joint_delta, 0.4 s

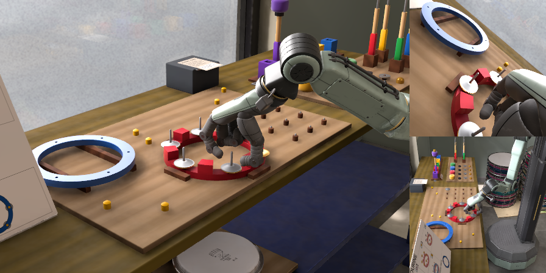R joints -49 8 113 -27 -94 40, 468 325 824, 0 0 -100, 100 0 0, 26, tips 22 25 129, 23 87 131, 8 53 80, -14 50 72. Torso joints 595. Camera -97 1175 1320, 55 -74 -40, -80 -60 1

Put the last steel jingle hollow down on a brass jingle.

R612484570565496376502t499498500i500502500m500500509r500499507
